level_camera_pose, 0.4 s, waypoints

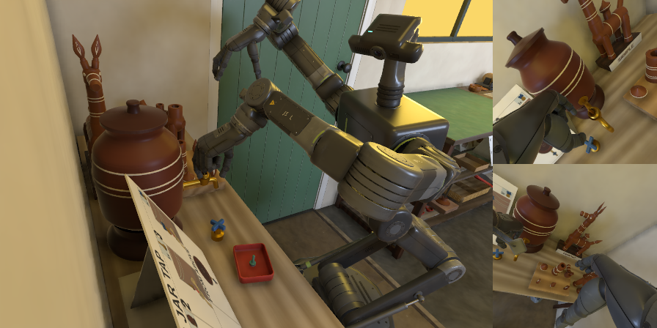R 1 255 885, 0 100 0, -98 0 -20, 96, tips 15 -12 123, 21 106 124, 4 106 125, -13 107 122, -28 104 102. L -47 425 644, -3 100 -1, 97 4 25, 24, tips 15 -20 125, 15 -74 126, 6 -43 71, -10 -41 64, -22 -40 58. Camera 596, 5 52 85, 100 -9 0
R500564471500600500402500480096t500500500i500500500m500500500r500500500l500500500 L488606411497600499597504525024t500500500i500500500m500500500r500500500l500500500

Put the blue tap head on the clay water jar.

L495628401500600500597501524024i499500500m500500502r500501502l501501501
